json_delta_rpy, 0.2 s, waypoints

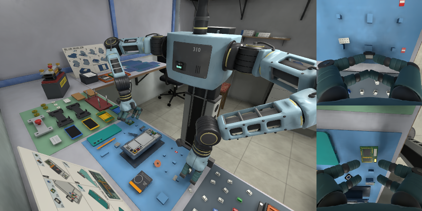R 348 -180 17, -1 21 -98, -100 -5 0, 32, tips 19 -24 109, 19 24 109, -19 24 109, -19 -24 109. L 391 230 8, 1 -7 -100, -100 -5 0, 12, tips 19 14 109, 19 -14 110, -19 -6 107, -19 5 107. Base. Camera 725 354 506, -64 -57 -52, -67 74 0

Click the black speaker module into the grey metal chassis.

{"right": {"position": {"x": 0.1, "y": -0.2, "z": -0.1}, "rotation": {"roll": 0.1, "pitch": 0.0, "yaw": 0.0}, "thumb": {"thumb_x": 0.0, "thumb_y": -0.7, "thumb_z": -0.1}, "index": {"index_x": 0.0, "index_y": -0.2, "index_z": -0.2}, "middle": {"middle_x": 0.0, "middle_y": 0.1, "middle_z": -0.1}, "ring": {"ring_x": 0.0, "ring_y": 0.2, "ring_z": -0.2}}, "left": {"position": {"x": -3.5, "y": -25.7, "z": 25.4}, "rotation": {"roll": 4.0, "pitch": 0.5, "yaw": -0.5}, "grip": 0.00, "thumb": {"thumb_x": -0.1, "thumb_y": -6.6, "thumb_z": -4.7}, "index": {"index_x": 0.0, "index_y": 11.1, "index_z": -8.0}, "middle": {"middle_x": 0.0, "middle_y": 5.6, "middle_z": -4.4}, "ring": {"ring_x": 0.0, "ring_y": -6.5, "ring_z": -5.3}}, "base": {"forward": -0.1, "left": 0.2, "turn_left": 0.0}}
